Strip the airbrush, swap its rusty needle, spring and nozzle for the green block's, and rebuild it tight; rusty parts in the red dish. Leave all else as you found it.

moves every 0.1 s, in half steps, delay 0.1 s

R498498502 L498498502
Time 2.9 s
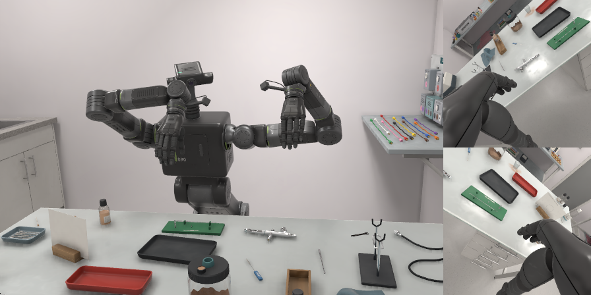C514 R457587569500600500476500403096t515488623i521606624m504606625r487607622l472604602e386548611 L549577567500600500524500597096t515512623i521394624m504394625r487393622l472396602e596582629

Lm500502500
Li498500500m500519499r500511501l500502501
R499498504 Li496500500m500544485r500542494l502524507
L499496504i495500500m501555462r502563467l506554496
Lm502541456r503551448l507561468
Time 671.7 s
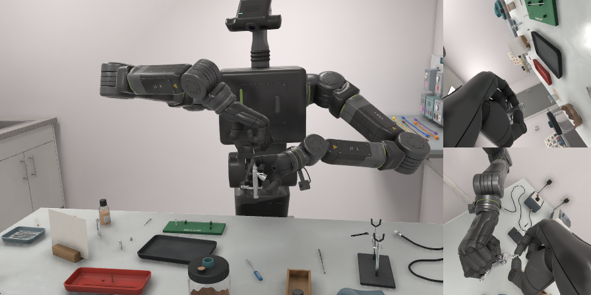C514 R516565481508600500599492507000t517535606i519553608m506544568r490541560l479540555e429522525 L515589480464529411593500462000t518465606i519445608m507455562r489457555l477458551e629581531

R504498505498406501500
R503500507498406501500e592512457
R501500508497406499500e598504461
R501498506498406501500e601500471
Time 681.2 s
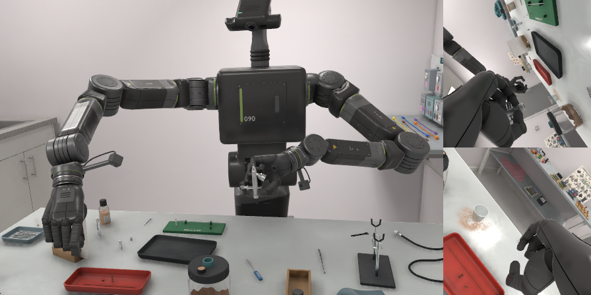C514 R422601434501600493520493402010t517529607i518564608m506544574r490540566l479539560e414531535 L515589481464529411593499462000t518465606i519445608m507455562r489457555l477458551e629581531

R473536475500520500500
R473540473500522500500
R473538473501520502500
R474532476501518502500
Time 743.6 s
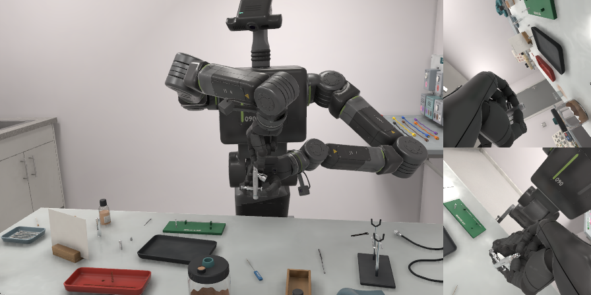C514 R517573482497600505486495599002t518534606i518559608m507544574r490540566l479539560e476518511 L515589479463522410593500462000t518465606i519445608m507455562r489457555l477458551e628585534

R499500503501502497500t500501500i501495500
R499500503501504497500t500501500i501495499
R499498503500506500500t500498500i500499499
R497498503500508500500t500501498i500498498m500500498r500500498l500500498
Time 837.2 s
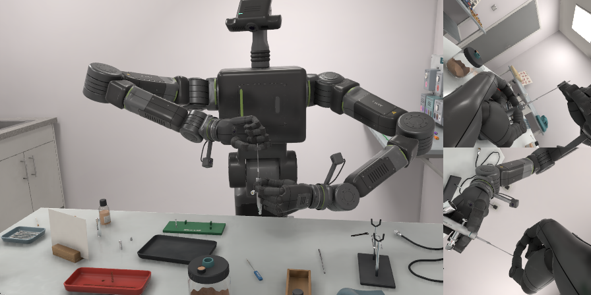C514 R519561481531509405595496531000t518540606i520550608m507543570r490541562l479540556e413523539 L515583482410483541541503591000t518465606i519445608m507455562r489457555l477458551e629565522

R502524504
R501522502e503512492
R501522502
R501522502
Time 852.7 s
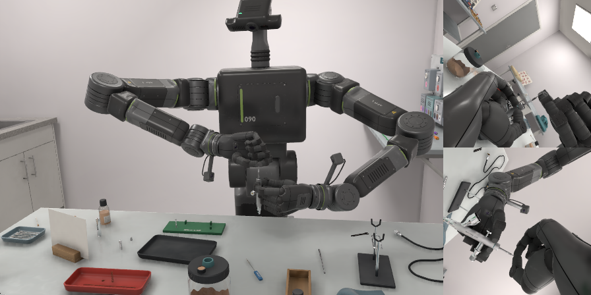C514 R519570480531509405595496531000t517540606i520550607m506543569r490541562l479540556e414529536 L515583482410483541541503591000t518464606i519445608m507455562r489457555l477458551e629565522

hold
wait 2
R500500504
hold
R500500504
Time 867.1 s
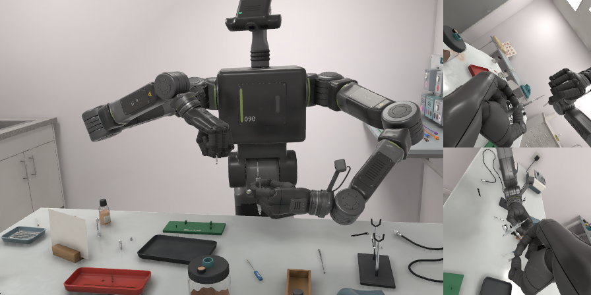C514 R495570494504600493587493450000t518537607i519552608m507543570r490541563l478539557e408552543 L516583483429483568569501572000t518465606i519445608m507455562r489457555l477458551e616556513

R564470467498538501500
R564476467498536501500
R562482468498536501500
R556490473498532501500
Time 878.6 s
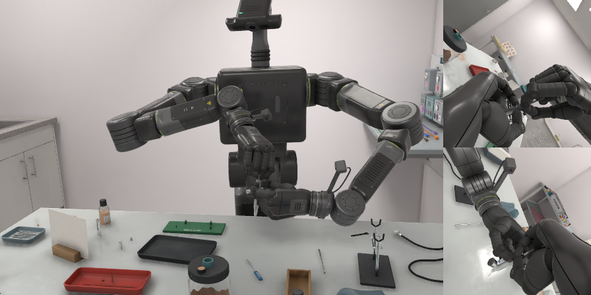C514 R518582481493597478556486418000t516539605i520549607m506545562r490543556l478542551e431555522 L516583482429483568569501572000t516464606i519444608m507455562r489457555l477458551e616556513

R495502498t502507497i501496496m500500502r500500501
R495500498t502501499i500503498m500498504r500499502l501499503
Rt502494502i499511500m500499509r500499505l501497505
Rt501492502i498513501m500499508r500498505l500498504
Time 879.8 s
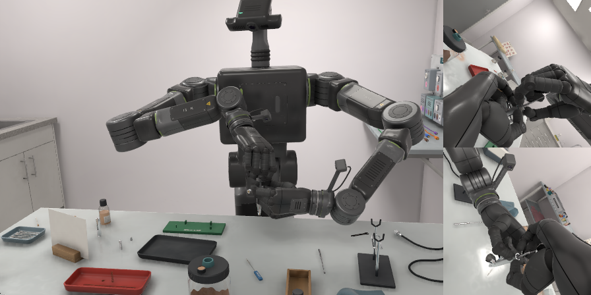C514 R518582481492597478555486418007t518531606i518563608m506544578r490541565l478539559e431555523 L516583483429483568569502572000t517464606i519445608m507455562r489457555l477458551e616556513

R501488502r500499501
R501476502l501500500
R501464502m500500498
R495456502m500500497
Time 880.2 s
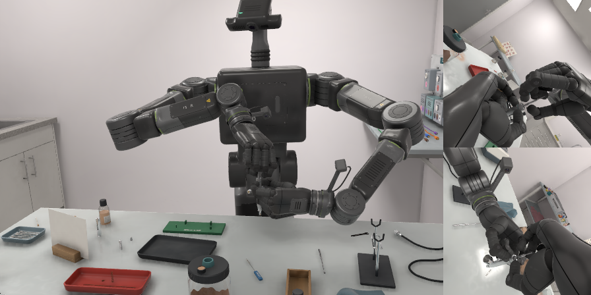C514 R518579480493597478556486418009t518529606i518564607m506544578r490540566l479539560e431554522 L516583483429483568569501572000t518464606i519445608m507455562r489457555l477458551e616556513

R486454504500498500500m500500497
R467462506502494499500m500500498
R444476507504490498500
R422492506504484498500 L499498503503500501500
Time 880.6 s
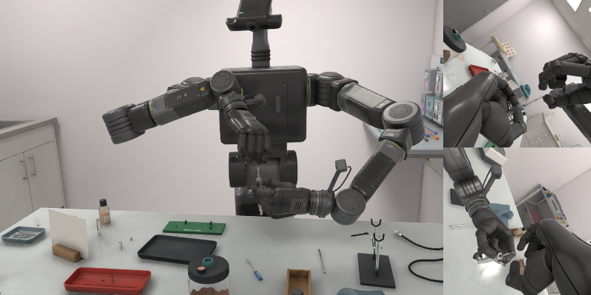C514 R513571481493597479558486419010t518529606i518564607m506544575r490540566l479539560e429550523 L516583483429483568569502572000t518464606i519445608m507455562r489457555l477458551e616556513

R407504508505482498500e415498575 L499498503509500500500
R401512509505482498500e415498586 L501498502512500501500
R401516509505480498500
R403522508507480497500
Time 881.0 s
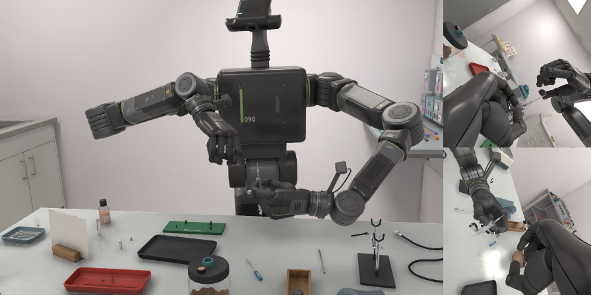C514 R494572482497598481567488427010t518529606i518564607m506544575r490540566l479539560e412549537 L516583483429479567569498572000t518464606i519445608m507455562r489457555l477458551e617556513

R402528506507482497500
R402534506505482498500
R403540508505480498500
R403546508506480499500
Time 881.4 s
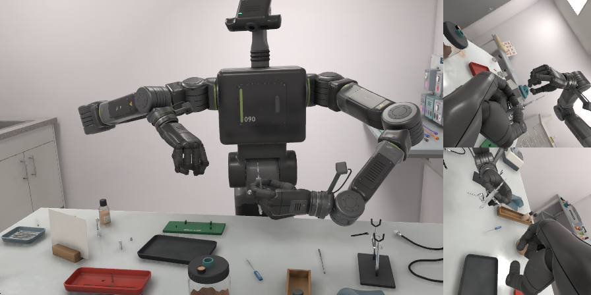C514 R474579484502599486576489436010t518529606i518564607m506544575r490540566l479539560e401550556 L516583483429479567569498572000t518464606i519445608m507455562r489457555l477458551e617557513

R403552508506480499500
R405558507506480499500
R405564507506480499500 L503498503
R403572508507480501500
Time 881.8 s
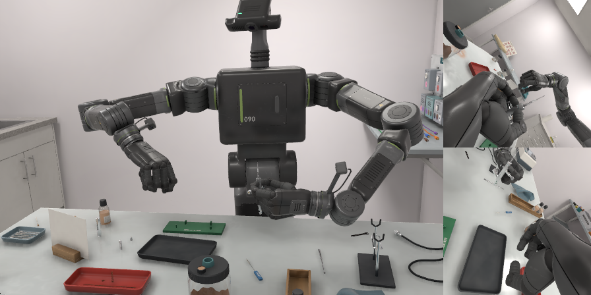C514 R454591485505599491584491447010t518529606i518564607m506544575r490540566l479539560e396550568 L516583483429479567569498572000t518464606i519445608m507455562r489457555l477458551e617557513

R403578508505480502500
R414578508505482502500
R426578506504484500500e505514491
R448568506503488501500
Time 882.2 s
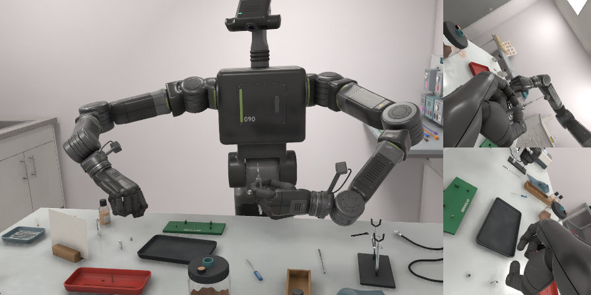C514 R434607486506600496591493458010t518529606i518564607m506544575r490540566l479539560e395552571 L516583483429479567569498572000t518464606i519445608m507455562r489457555l477458551e617557513

R469554503501492502500
R488540503
R497524503
R502510504
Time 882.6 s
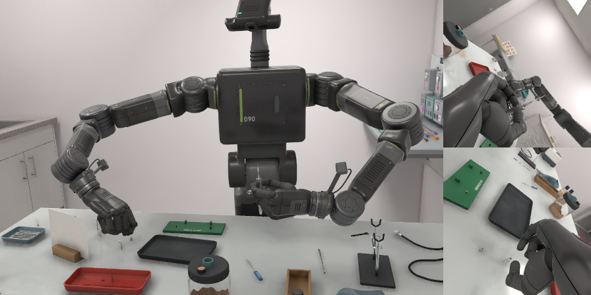C514 R428618487506600498593494463010t518529606i518564607m506544575r490540566l479539560e397555569 L516583483429479567569498572000t518464606i519445608m507455562r489457555l477458551e617557513

hold
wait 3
R503496501
R504496500
hold
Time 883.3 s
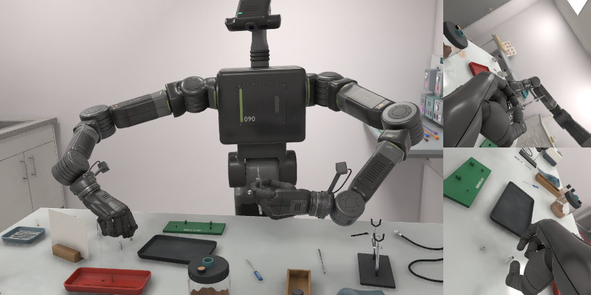C514 R428619487506600498593494463010t518529606i518564607m506544575r490540566l479539560e397556569 L516583483429479567569498572000t518464606i519445608m507455562r489457555l477458551e617557513

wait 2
R503500501
R503502501
R503508501
R503512501500498500500
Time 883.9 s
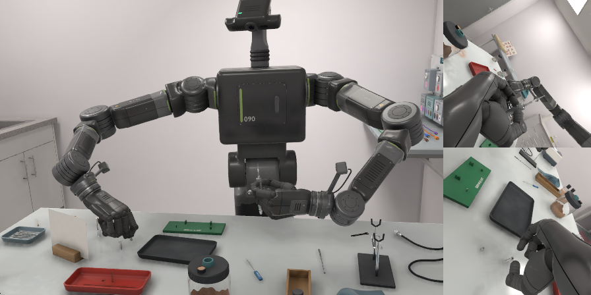C514 R428620487506600498593494463010t518529606i518564607m506544575r490540566l479539560e397556568 L516583483429479567569498572000t518464606i519445608m507455562r489457555l477458551e617557513

R503514501
R501512502
R501508502
R502504504
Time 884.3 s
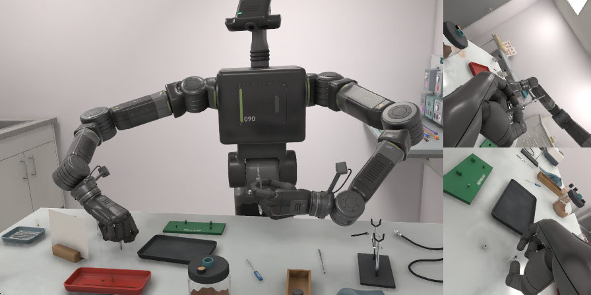C514 R428623486506600498593494463010t518529606i518564607m506544575r490540566l479539560e397558568 L516583483429479567569498572000t518464606i519445608m507455562r489457555l477458551e617557513

R503500503 Lt504481489i505520483
hold
hold
Rt500505500i500495500
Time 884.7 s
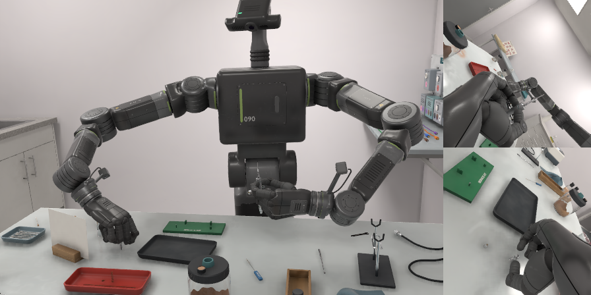C514 R428624487506600498593494463010t518529606i518564607m506544575r490540566l479539560e398558568 L516583483429479567569498572000t519464606i519445608m507455562r489457555l477458551e617557513

hold
R503498501
Ri501495500
Rt500501500i501495500
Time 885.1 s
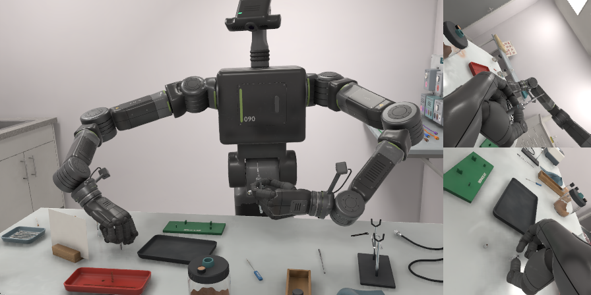C514 R428624486506600498593494463003t518534606i518560608m506544575r490540566l479539560e398558567 L516583483429479567569498572000t519464606i519445608m507455562r489457555l477458551e617557513

Rt500501500i501495500
Rt500502500i500495500
Rt500503500i500495500
Rt500500499i500499499m500500499
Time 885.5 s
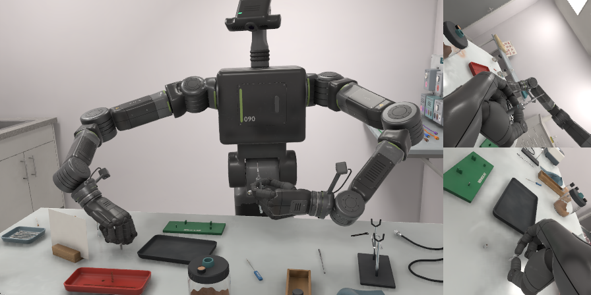C514 R428624486506600498593494463000t518535606i519555608m506544575r490540566l479539560e398558567 L516583483429479567569498572000t519464606i519445608m507455562r489457555l477458551e617557513

Rt501502498i501497497m500500497r500500498l500500498
Rm500500497r500500497
Rt500504498i500496498m500500497l501500497
Ri500497499m500500497r500500497
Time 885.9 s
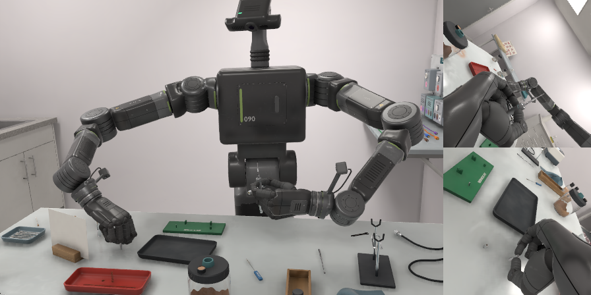C514 R428624486506600498593494463000t518535606i519554607m506544572r490540564l479539558e398558567 L516583483429479567569498572000t519464606i519445608m507455562r489457555l477458551e617557513

Rm500500497r500500497l501501497
Rm500500497
Rm500500497r500500497l500500498
Rm500500497r500501498l500500498
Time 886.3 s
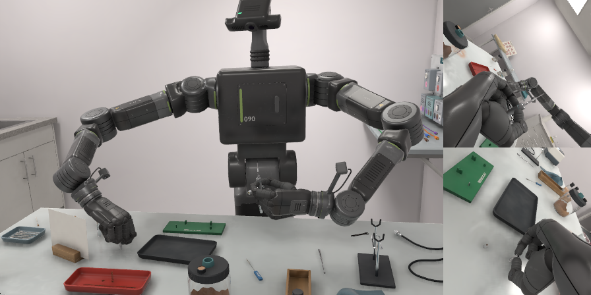C514 R428624486506600498593494463000t517536606i519554607m506544569r490540561l479540555e398558567 L516583483429479567569498572000t519464606i519445608m507455562r489457555l477458551e617557513

hold
Rm500501498r500501498l500501499
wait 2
R503490501r500501499l500501499
R503480501t501503500r500501500l500501500
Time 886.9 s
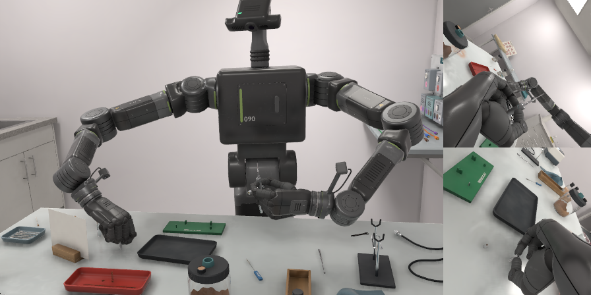C514 R428624486506600498593494463000t517536606i519554607m506545565r490541558l478540553e398558567 L516583483429479567569498572000t519464606i519445608m507455562r489457555l477458551e617557513

R507462501500502500500t501502500m500500501r500501501
R518444501500504500500i500498499l501499501
R537422499500508500500m500499502r500500501
R558408498500510500500r500499501l501499501
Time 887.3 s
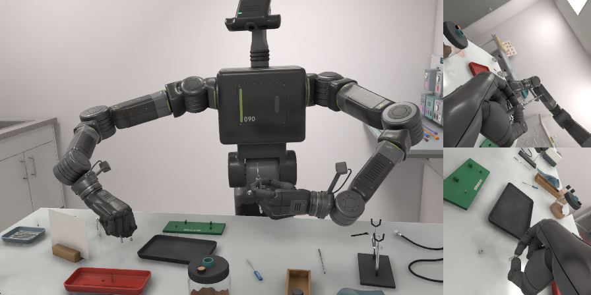C514 R430617486506600498592494462000t518535606i519554608m506545565r490542558l478541553e397556568 L516583483429479567569498572000t519464606i519445608m507455562r489457555l477458551e617557513

R577400496500514500500l500500501
R588398496500516500500m500500501
R592402496500518500500r500500501
R595410497500518500500e507482471
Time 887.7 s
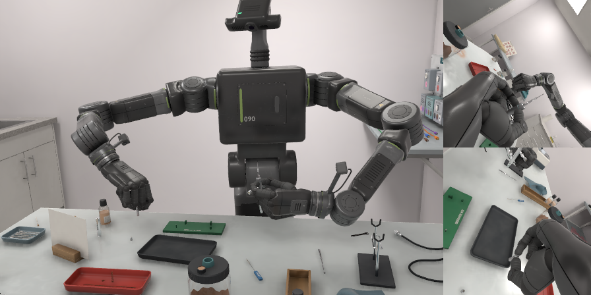C514 R444598485505600497588494454000t518535606i519554608m506544567r490541559l479540554e396551568 L516583483429479567569498572000t519464606i519445608m507455562r489457555l477458551e617557513

R594416496499520498500m500500501
R594422496499520498500
R594432496500518500500
R594438496500518500500
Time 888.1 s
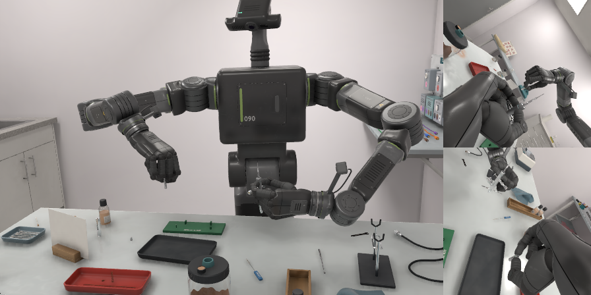C514 R463580484505600496581494442000t518535606i519554608m506544568r490541560l478540554e398548561 L516583483429479567569498572000t519464606i519445608m507455562r489457555l477458551e617556513

R592446496499518498500
R593450498499518498500 Lt501481489
R595458497500518500500e543482429
R595464497500518500500
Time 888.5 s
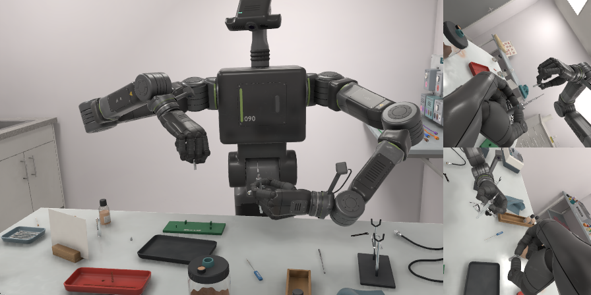C514 R482569483505600495573493432000t518535606i519554608m506544568r490541560l478540554e405547548 L516583483429479567569498572000t519464606i519445608m507455562r489457555l477458551e617556513

R593472498500518500500
R592476496499518498500
R592482496499518498500
R588488496500518500500
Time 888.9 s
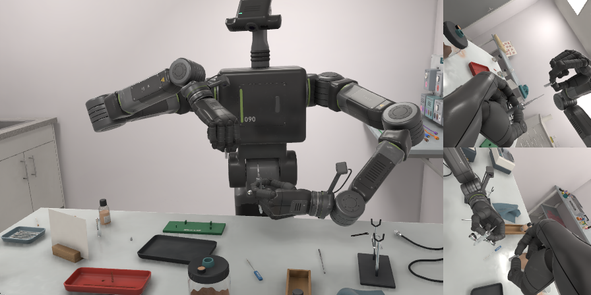C514 R501563481504600495564493424000t518535606i519554608m506544568r490541560l478540554e416543533 L516583483429479567569498572000t519464606i519445608m507455562r489457555l477458551e617557513

R571498497498516501500
R555504500498512501500
R529508502
R512508503
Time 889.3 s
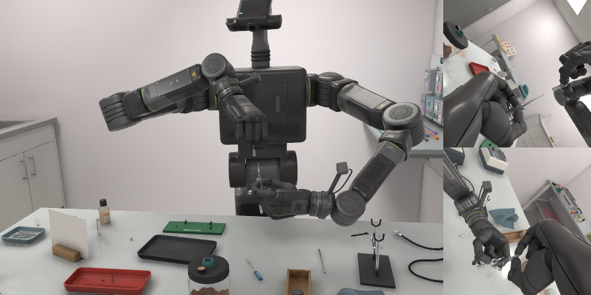C514 R516563480503600494555493417000t518535606i519554608m506544568r490541560l478540554e428541522 L516583483429479567569498572000t519464606i519445608m507455562r489457555l477458551e617557513

hold
hold
hold
hold
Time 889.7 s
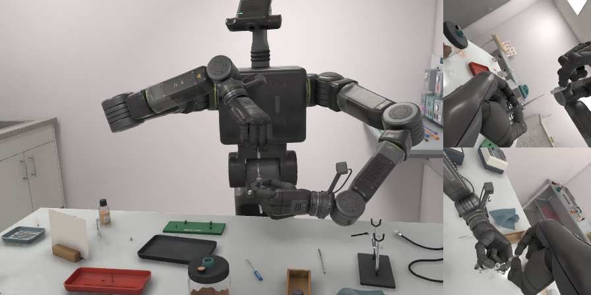C514 R518564480503600494555493417000t518535606i519554608m506544568r490541560l478540554e430542521 L516583483429479567569498572000t519464606i519445608m507455562r489457555l477458551e617557513

R501498502
hold
R499500503
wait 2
R499498503t499503498l500500501
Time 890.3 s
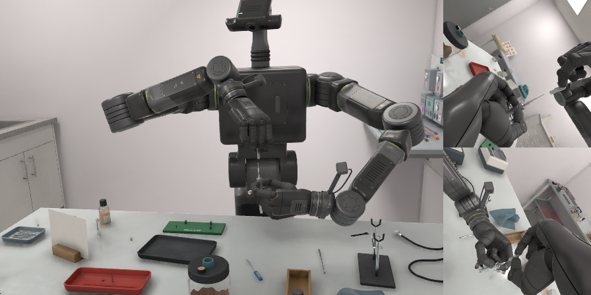C514 R518564480503600494555493417000t518535606i519554608m506544568r490541560l478540554e430542522 L516583483429479567569498572000t519464606i519445608m507455562r489457555l477458551e617557513

hold
hold
R498500501501502497500
R497502499502502495500
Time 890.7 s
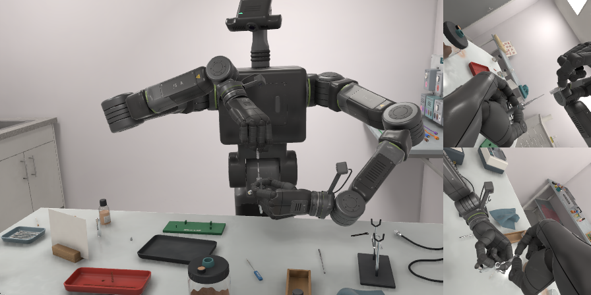C514 R518564480503600494555493417000t517536606i519554608m506544568r490541560l478540555e429542522 L516583483429479567569498572000t519464606i519445608m507455562r489457555l477458551e617557513

R497504499503500492500
R497506499502500490500
R497506499
R498502501501500497500
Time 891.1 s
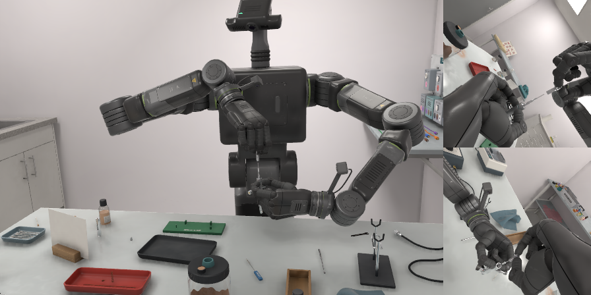C514 R517566480509600496554492416000t517536606i519554608m506544568r490541560l478540555e428544523 L516583483429479567569498572000t519464606i519445608m507455562r489457555l477458551e617557513

hold
hold
Rt501502499
hold
hold
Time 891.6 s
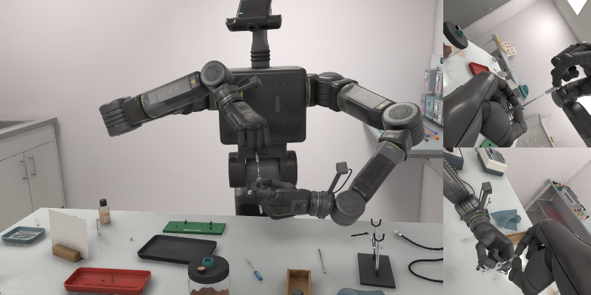C514 R517566480509599496554492416000t517536606i519554608m506544568r490541560l478540555e427545523 L516583483429479567569498572000t519464606i519445608m507455562r489457555l477458551e617557513

R502500504499500498500
R502500504498500496500
R501502502497500497500
R499502503496500495500
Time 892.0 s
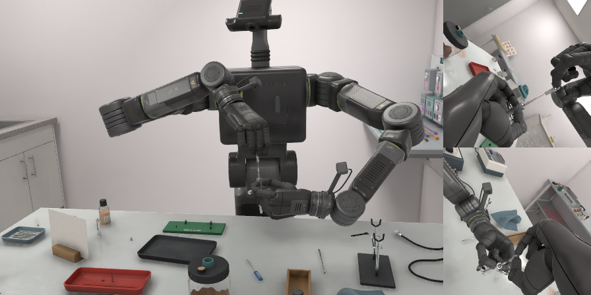C514 R517566480510599496554491416000t517536606i519554608m506544568r490541560l478540555e427545524 L516583483429479567569498572000t519464606i519445608m507455562r489457555l477458551e617557513

R500506504e490502507
R502508504
R501510502
R501510502
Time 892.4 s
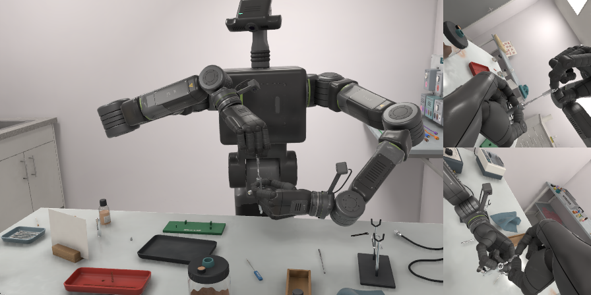C514 R517568480513599494553488416000t517536606i519554608m506544568r490541560l478540555e426546525 L516583483429479567569498572000t519464606i519445608m507455562r489457555l477458551e617557513

R501508502
R502506504
hold
hold
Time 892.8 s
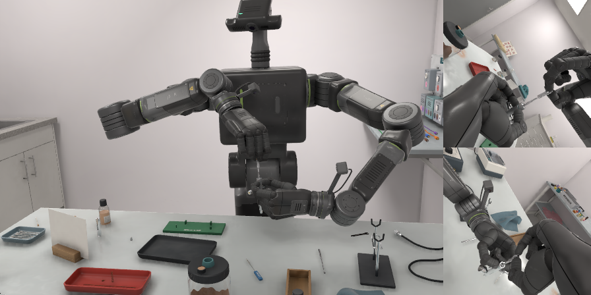C514 R518570480513599494553488416000t517536606i519554608m506544568r490541560l478540555e425547525 L516583483429479567569498572000t519464606i519445608m507455562r489457555l477458551e617557513

hold
Rt501504499i501496498m500500499l501500499
R501498502m500501498r499501498l501500498
R501502502i501495498m500500497
R501506502t500504498m500500497r500501497l500501498
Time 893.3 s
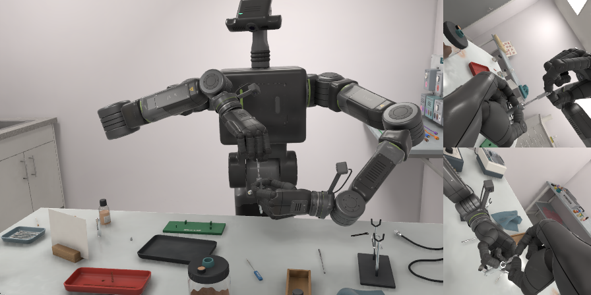C514 R518570480513599494553488416000t518536606i519554608m506544567r490542560l479540554e425547525 L516583483429479567569498572000t519464606i519445608m507455562r489457555l477458551e617557513

R501508502m500501498l500501498
R499512503
R500514504
R502512504m500500499r499501499
